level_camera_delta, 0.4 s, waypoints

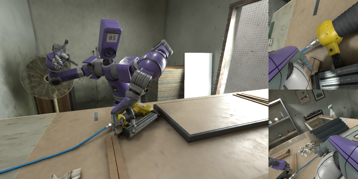R -382 76 751, 80 54 -27, -30 -4 -95, 96, tips 15 -12 123, 21 106 124, 4 106 125, -13 107 122. L -42 314 447, 12 88 -46, 95 -24 -20, 41, tips 15 -8 124, 15 -84 125, 6 -43 74, -10 -40 66. Camera 359, 0 29 96, 100 0 0

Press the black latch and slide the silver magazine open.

R500500500 L500504497500500501496t500496500i499501500m500500500r500500500
